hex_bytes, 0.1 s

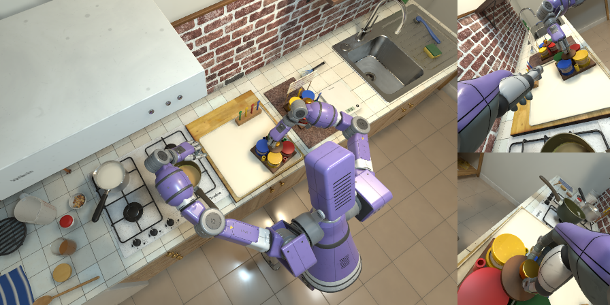R 248 1267 601, 0 100 0, -81 0 -59, 27, tips 15 25 125, 24 68 126, 6 67 125, -10 41 59. L -158 1112 446, 8 100 5, -64 9 -77, 0, tips 65 -95 80, 23 -80 105, 5 -84 111, -13 -79 106. Base. Camera 1411, 1 92 40, 100 -1 0

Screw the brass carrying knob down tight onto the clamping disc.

80080080080C7FEA99DEC80080080080080080080080080080080D7EE800800800800800800FFF800800800800800800800800800800800800800800800
